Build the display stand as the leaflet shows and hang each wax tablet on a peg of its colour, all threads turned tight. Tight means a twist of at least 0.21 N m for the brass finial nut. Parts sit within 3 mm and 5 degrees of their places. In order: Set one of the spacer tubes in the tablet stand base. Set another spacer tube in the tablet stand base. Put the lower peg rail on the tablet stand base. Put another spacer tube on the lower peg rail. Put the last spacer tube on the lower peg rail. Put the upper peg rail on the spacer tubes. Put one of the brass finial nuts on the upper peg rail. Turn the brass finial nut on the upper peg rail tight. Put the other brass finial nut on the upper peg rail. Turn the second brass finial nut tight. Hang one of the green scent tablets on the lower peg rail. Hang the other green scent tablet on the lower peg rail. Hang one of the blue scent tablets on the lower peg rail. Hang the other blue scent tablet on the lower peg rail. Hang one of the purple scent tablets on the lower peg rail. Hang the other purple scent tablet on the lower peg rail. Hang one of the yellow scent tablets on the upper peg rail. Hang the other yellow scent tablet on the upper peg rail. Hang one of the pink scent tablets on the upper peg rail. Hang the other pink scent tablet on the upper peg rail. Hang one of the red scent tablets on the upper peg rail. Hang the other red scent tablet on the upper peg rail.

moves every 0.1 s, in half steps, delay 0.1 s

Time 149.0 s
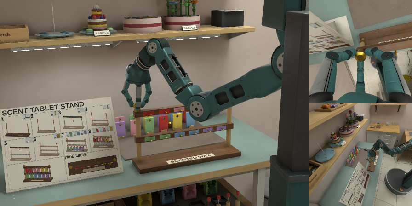C517 R479608599492599511589512457026t500479652i519511652m482510652e537597553

R502498498502484498500t500499500i501500500m499500500
R502498498500454500500t500499500
R504500500498426500500t500498500i501501500m498501500
R504500502500414500500t500498500i501501500m498501500
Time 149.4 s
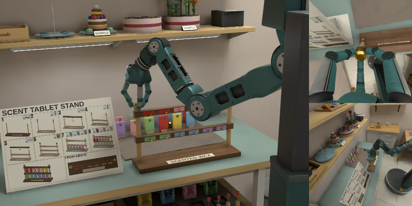C517 R479608599490599510596512476029t500477652i520512653m481511652e537597554

R502500502500412500500
R500500502498412500500
R500498502498412500500
R500498502500414500500i501501500
